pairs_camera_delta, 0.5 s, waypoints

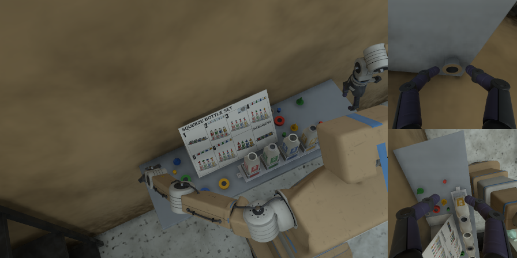R 627 -116 1343, 13 43 89, 15 88 -45, 45, tips 0 -31 146, 0 30 147. L -214 209 1590, -20 4 98, -78 60 -18, 47, tips 0 32 146, 0 -31 147. Base. Camera 2286, -13 -44 -89

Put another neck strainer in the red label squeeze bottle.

R: position x=+0 y=+0 z=+0 grip=-1 thumb thumb_x=+0 thumb_y=+0 thumb_z=+0 index index_x=+0 index_y=+0 index_z=+0 | L: position x=+0 y=+0 z=+0 grip=-17 thumb thumb_x=+0 thumb_y=-9 thumb_z=+0 index index_x=+0 index_y=+9 index_z=+0 | base forward=+0 left=+0 turn_left=+0.0
